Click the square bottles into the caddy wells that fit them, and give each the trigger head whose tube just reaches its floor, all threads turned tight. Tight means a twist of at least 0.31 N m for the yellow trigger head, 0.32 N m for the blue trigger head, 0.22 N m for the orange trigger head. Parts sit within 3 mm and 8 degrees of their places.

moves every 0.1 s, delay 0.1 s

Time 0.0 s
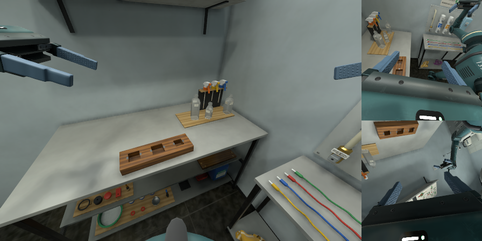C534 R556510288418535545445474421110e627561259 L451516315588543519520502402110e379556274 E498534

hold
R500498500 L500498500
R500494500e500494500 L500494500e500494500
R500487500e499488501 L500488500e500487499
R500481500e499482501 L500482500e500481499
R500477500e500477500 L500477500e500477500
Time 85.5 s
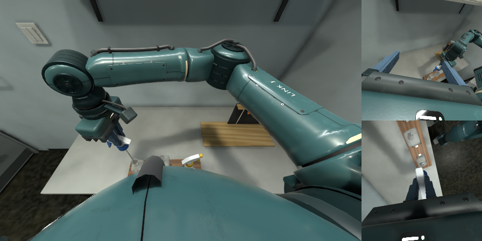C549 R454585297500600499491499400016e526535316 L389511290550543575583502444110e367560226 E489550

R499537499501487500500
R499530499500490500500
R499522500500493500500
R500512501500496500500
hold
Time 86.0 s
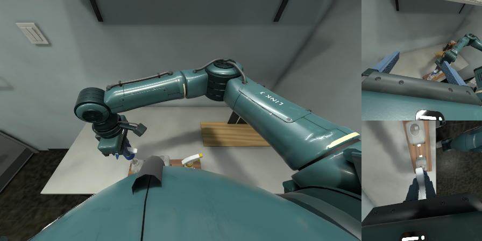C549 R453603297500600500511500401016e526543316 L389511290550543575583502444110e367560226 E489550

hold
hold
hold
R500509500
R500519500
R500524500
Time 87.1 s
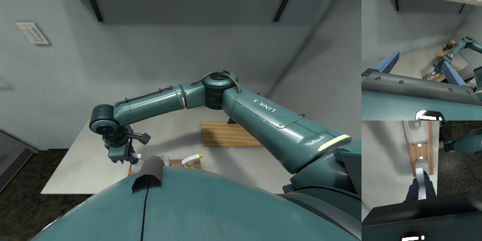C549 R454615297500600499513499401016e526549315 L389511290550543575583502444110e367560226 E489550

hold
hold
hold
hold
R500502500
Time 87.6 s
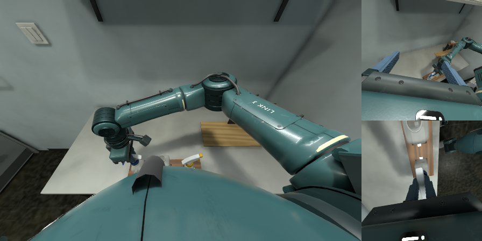C549 R454616297500600499513499401016e526550315 L389511290550543575583502444110e368560226 E489550

R500504500
R500505500
R500504500500504500500
R500502501500523500500
R500502500500544501500e501503500
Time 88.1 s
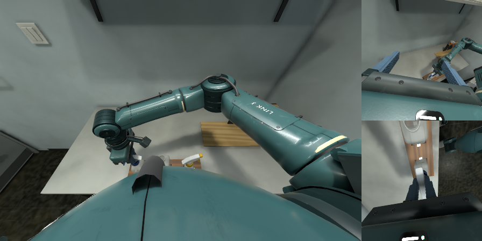C549 R453618297501600499507499400016e525551315 L389511290550543575583502444110e368560226 E489550

R500502500500555501500
R500502500500557501500
R500502501500557501500
R500502501500558501500
R500502501500558500500
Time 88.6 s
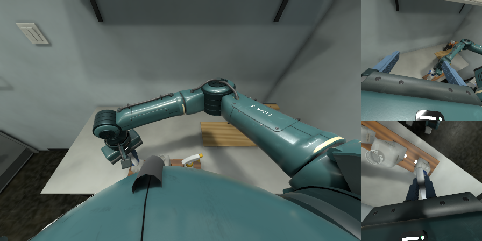C549 R453618297500600500421500439016e526554314 L389511290550543575583502444110e368560226 E489550

R500502501500557500500e502507499
R500502501500557501500
R500502502500558500500
R500502502500558500500
R500502502500558501500
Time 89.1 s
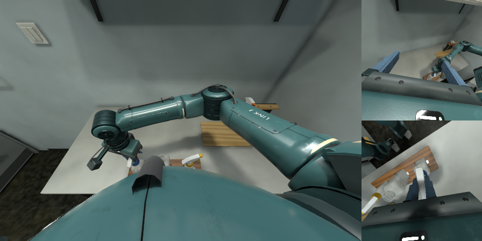C549 R453618296500600500407500537016e526558313 L389511290550543575583502444110e368560226 E489550

R501502502500558501500e502509498
R501502502500558501500
R501502502500557501500
R501502502500557501500
R501502502500558501500
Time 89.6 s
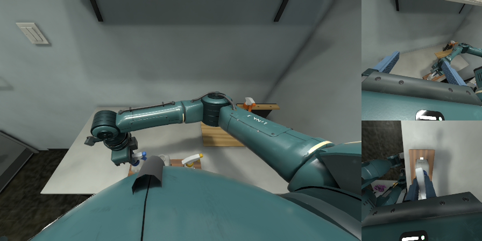C549 R452618297500600500484500599016e526563311 L389511290550543575583502444110e368560226 E489550

R502502502500557501500
R502502502500557501500e503512496
R502502502500558501500
R502502501500558501500
R502501501500558501500
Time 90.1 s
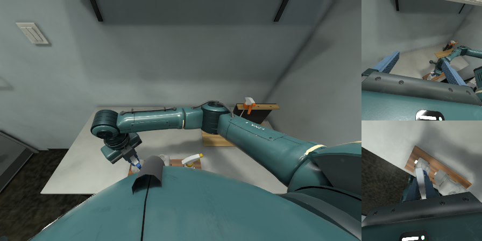C549 R453618297501600500577499564016e526570309 L389511290550543575583502444110e368560226 E489550

R502501501500558501500e502514493
R502501501500557501500e503505498
R502501501500557501500e503504499
R502501500500557501500e503501501
R501501500500558501500e502504499
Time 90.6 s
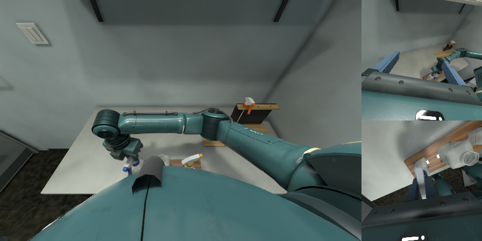C549 R453618297501600500594499466016e526575306 L389511290550543575583502444110e368560226 E489550

R501501500500557501500
R501501500500554501500
R501501500500550501500e499522484
R501501501500536501500e497524480
R501501501500518501500
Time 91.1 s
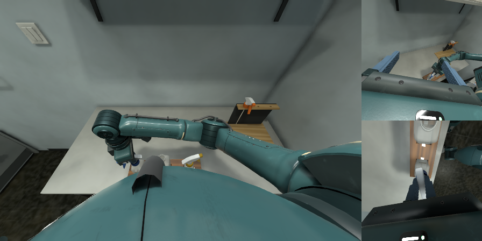C549 R453618297501600499528499404016e526581302 L389511290550543575583502444110e368560226 E489550

hold
hold
R500500500500500500500
hold
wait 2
R500500501500500500520
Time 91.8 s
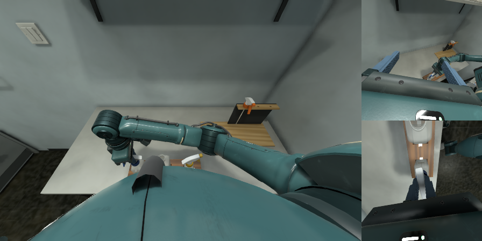C549 R453619297501600499519499402016e525585298 L389511290550543575583502444110e368560226 E489550

hold
hold
R500501500
R500499500500499501500
R499489499500491501500
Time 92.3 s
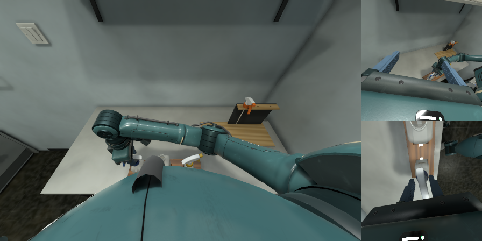C549 R453619297501600499519499402036e525584298 L389511290550543575583502444110e367560226 E489550

R498478499500480500500
R498478499501467500500e498468522
R499485499501456500500e504456530
R501493501500450500500e505460525
R500498500500448500500e503474515
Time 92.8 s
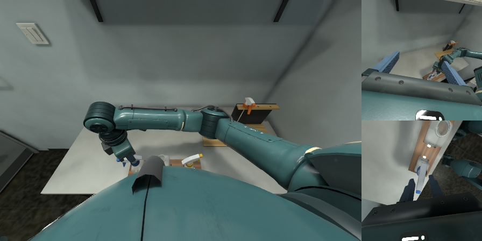C549 R453611297500600501568500426036e525573306 L389511290550543575583502444110e368560226 E489550

R500500500500448500500
R500499500500448500500
R500499501500447500500
R500500500500447500500
R500501500500447500500e500488504
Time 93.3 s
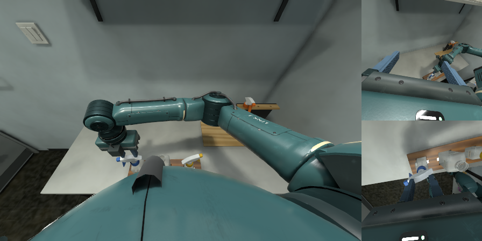C549 R453610297500600500599500513036e526563311 L389511290550543575583502444110e367559226 E489550

R500500500500447500500
R500500501501448500500
R500500500501448500500
R500500500501448500500
R500501500500448500500
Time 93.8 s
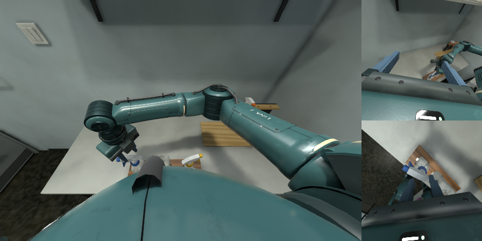C549 R453610297500600500546500589036e526558313 L389511290550543575583502444110e368560226 E489550

R500507500500452500500e500493502
R500514500500460500500e499503499
R500519500501475500500
R500520500500491500464
R500513500
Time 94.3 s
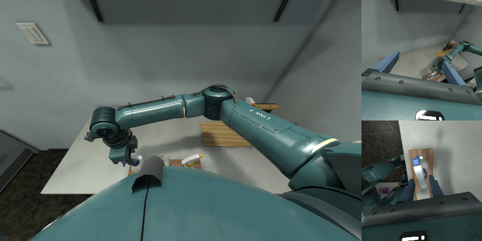C549 R453617297500600500480500598036e526558313 L389511290550543575583502444110e367560226 E489550

hold
hold
hold
hold
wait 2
R500500500500523500500
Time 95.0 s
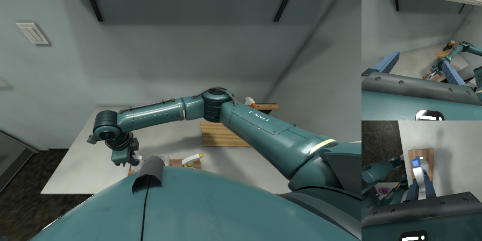C549 R453619297500600500481500598016e526560313 L389511290550543575583502444110e367560226 E489550

R500500500500546500500
R500500500500556500500
R499500500500557500500
R499500500499558500500
R500500500499557500500e500510496
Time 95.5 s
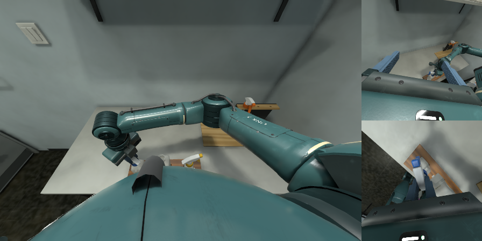C549 R453619297500600501561499580016e526565311 L389511290550543575583502444110e367560226 E489550

R500500500499557500500
R499500500499557500500
R499500500499557500500
R499500500499557501500
R499500501499557501500
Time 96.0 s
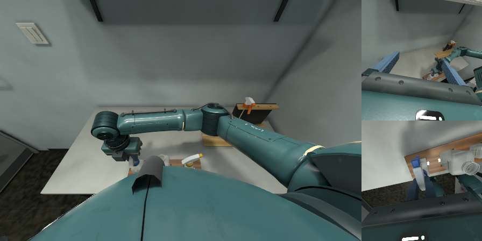C549 R453619297501600501599499488016e526571308 L389511290550543575583502444110e367560226 E489550

R499500501499556501500e500512493
R499500501499551501500
R499500500500543501500
R499500500500534501500
R500500501500526501500
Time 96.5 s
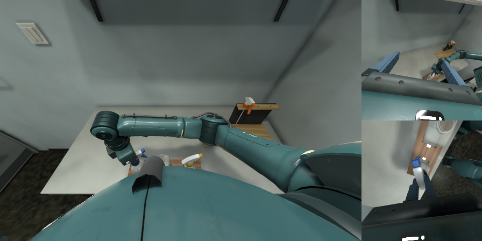C549 R453619297501600500552499415016e525578304 L389511290550543575583502444110e367560226 E489550

R500500501500521501500
R500500501500516501500
R500500501500511501500
R500500500500508501500
hold
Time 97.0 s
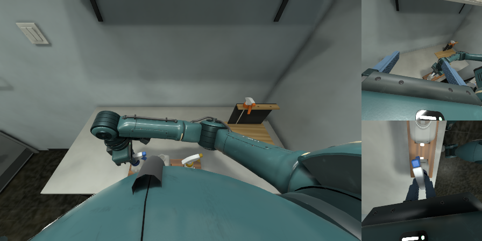C549 R453619297501600500526500403016e525581301 L389511290550543575583502444110e367560226 E489550

hold
R500500501500502501520
hold
hold
hold
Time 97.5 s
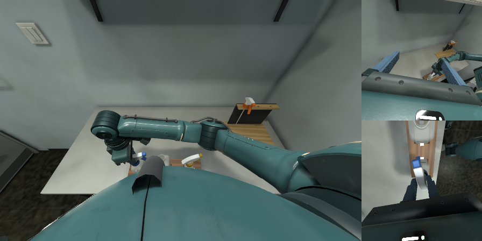C549 R453619297501600500523500403030e525581301 L389511290550543575583502444110e367560226 E489550

R499500499
hold
R500498500500498501500
R503486501500492500500
R507473503500485500500
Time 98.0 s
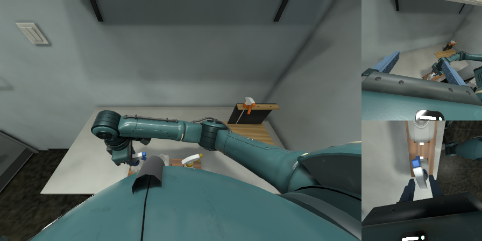C549 R453618297500600500525500403036e525582301 L389511290550543575583502444110e367560226 E489550

R519470510500481500500
R533476518500481500500e531478526
R544484523500484500500e547469533
R549491526500487500500e555467530
R551495526499488499500e555479519
